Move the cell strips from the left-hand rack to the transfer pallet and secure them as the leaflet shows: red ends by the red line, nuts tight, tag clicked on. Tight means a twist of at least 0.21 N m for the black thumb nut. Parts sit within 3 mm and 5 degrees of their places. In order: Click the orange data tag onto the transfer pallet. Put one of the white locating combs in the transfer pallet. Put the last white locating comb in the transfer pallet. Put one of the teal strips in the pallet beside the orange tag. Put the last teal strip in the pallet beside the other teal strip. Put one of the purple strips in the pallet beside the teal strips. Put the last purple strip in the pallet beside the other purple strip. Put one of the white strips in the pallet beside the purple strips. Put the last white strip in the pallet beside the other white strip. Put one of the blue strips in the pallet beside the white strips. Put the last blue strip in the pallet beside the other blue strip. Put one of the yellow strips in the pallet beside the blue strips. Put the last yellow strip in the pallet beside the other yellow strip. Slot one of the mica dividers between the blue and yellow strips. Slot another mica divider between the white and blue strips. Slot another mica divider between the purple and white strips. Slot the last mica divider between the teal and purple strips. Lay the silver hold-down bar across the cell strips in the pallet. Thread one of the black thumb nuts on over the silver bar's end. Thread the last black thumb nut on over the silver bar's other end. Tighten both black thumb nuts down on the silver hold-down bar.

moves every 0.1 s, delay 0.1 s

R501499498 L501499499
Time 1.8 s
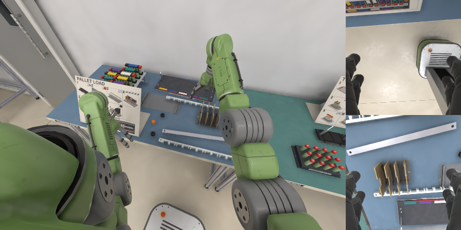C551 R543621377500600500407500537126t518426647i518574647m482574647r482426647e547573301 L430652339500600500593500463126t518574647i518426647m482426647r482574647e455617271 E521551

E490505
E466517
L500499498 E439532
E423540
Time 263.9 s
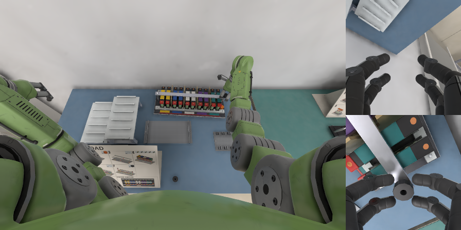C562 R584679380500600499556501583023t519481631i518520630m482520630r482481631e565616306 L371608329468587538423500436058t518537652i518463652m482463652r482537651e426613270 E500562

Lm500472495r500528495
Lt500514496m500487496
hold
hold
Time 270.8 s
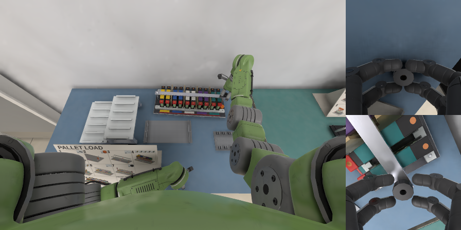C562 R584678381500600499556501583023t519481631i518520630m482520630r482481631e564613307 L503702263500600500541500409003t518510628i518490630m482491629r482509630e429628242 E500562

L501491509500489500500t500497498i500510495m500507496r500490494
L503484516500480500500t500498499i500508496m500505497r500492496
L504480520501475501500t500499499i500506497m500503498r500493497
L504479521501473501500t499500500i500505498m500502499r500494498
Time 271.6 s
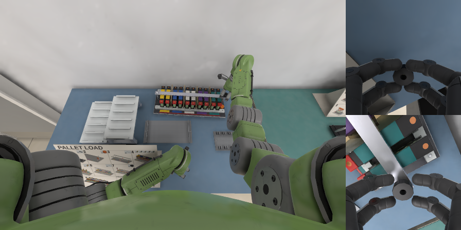C562 R584678381500600499556501583023t519481631i518520630m482520630r482481631e564613307 L505689277500600499584499446004t518510629i518490631m482491630r482509631e437628241 E500562

L503481521500473501500
L502481521500473500500t500499500m500502499r500495498
L502481521500473500500
L502482521500473501500
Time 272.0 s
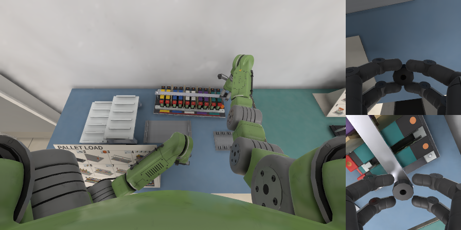C562 R584678381500600499556501583023t519481631i518520630m482520630r482481631e564613307 L506681287500600499599500484004t518510629i518490631m482490630r482509631e443627243 E500562

L501483521501473501500
L501483521501473500500
L501482521500473500500r500496498
L501483520500473501500
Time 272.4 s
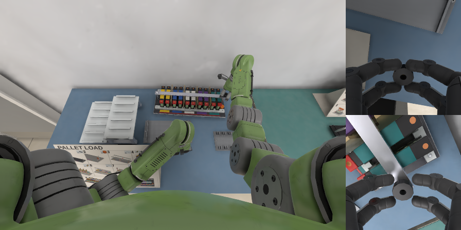C562 R584678381500600499556501583023t519481631i518520630m482520630r482481631e564613306 L508673296500600500597500526004t518510630i518490631m482490630r482509631e449626248 E500562

L500484520500473501500t500501500i500504498
L499486520500473500500
L499486521501473500500
L499486521501473500500t500499500r500495498e511493514
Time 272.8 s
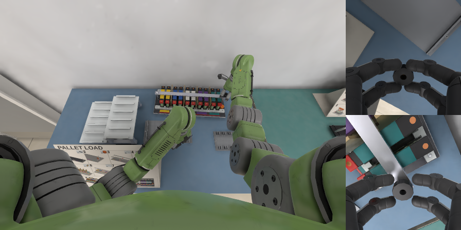C562 R584678381500600499556501583023t519481631i518520630m482520630r482481631e564613306 L508667305500600499581501559005t518511630i518490631m482490630r482509631e455625253 E500562

Re500498501 L499487520501473500500t500499499i500505497r500495497e509488513
Re500500501 L498488519500473500500e508487513
L497489520500473500500e508491514
Re500500501 L497489520501473500500m500503498r500494497e508491514
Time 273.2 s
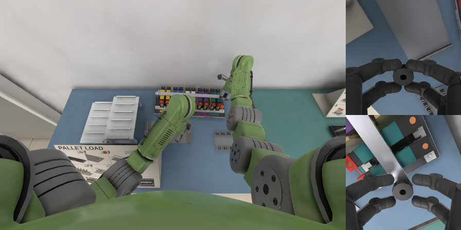C562 R584679381500600499556501583023t519481631i518520630m482520630r482481631e564614306 L508662315500600499546501589005t518511629i518490631m482490630r482509631e459621259 E500562

R499499499e500501501 L497489520501473500500t500498499i500506497e507490514
L496491520500473500500m500504498r500493497e507492514
Re500500501 L495491520501473500500e506492515
L494492519501473500500e505493515
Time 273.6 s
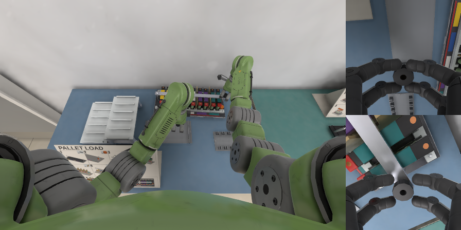C562 R584679380500600499556501583023t519481631i518520630m482520630r482481631e564614306 L507658324500600499506501600004t518510629i518490631m482490629r482510631e463618265 E500562

L494493519500473500500m500503498r500494497e505496516
Re500501501 L494494519500473500500e505494515
L494495518501473500500e504495514
L493495518501473500500e504497515
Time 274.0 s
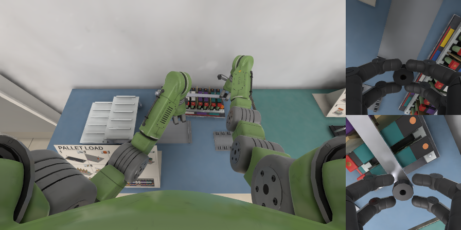C562 R584679380500600499556501583023t519481631i518520630m482520630r482481631e564615306 L505655333500600499465501594004t518510629i518490631m482490630r482510631e465614271 E500562

Re500497501 L492496519501473500500i500505497e503500516
L492497519501473500500t500499500m500503499e503498517
L492498518500473500500e502497516
L492499518500473499500e502497515
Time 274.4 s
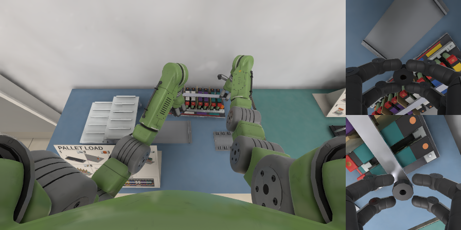C562 R584679380500600499556501583023t519481631i518520630m482520630r482481631e564614306 L502653342500600500430500572004t518510629i518490631m482490630r482509631e466613277 E500562

L491499518501473499500
L490500518501474500500i500505498m500502499r500495498
L489501518501473500500
L489501518501473500500i500504498
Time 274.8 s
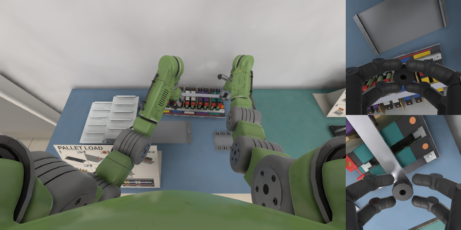C562 R584678380500600499556501583023t519481631i518520630m482520630r482481631e564614306 L499653351500600500407500538004t518510630i518490631m482491630r482510631e467613283 E500562

L489502518501473500500
L489503518500473500500t500500499m500501499r500496498
L488503518500473500500
L488503518501473500500
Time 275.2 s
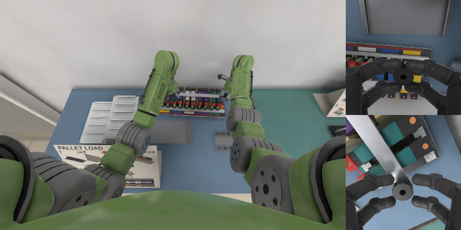C562 R584678380500600499556501583023t519481631i518520630m482520630r482481631e564614306 L494655359500600500400500497004t518510630i518490631m482490630r482510631e467614290 E500562

L488504517501473500500t500499500m500502499r500495498
L488505517501473500500i500505497m500503498r500494497
L487505517501473500500
L487505517501473500500
